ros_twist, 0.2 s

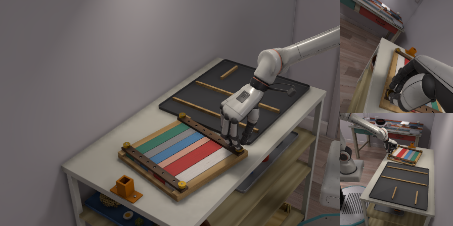R 469 162 77, 2 2 -100, 61 79 3, 9, tips 22 52 176, 34 81 178, 9 82 178, -14 57 93, -30 55 84. Base. Camera 140 1529 1132, 33 -77 -55, -93 -36 -4

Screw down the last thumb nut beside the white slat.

twist: {linear: {x: 0.003, y: 0.000, z: 0.001}, angular: {x: 0.00, y: 0.01, z: 1.29}}
gripper: {position: 0.009}
thumb: {thumb_x: 0.000, thumb_y: 0.000, thumb_z: 0.000}
index: {index_x: 0.000, index_y: 0.000, index_z: 0.000}
middle: {middle_x: 0.000, middle_y: 0.000, middle_z: 0.000}
ring: {ring_x: 0.000, ring_y: 0.000, ring_z: 0.000}
little: {little_x: 0.000, little_y: 0.000, little_z: 0.000}
cmd_vel: {linear: {x: 0.000, y: 0.000}, angular: {z: 0.00}}
